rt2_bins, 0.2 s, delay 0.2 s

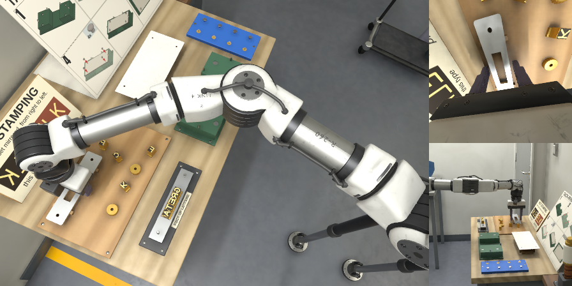R 873 140 25, 0 0 -100, -100 -3 0, 51. Base. Camera 566 232 771, 8 -41 -91, -91 -40 10

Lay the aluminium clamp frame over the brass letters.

0 128 128 128 128 128 128 186 128 128 128
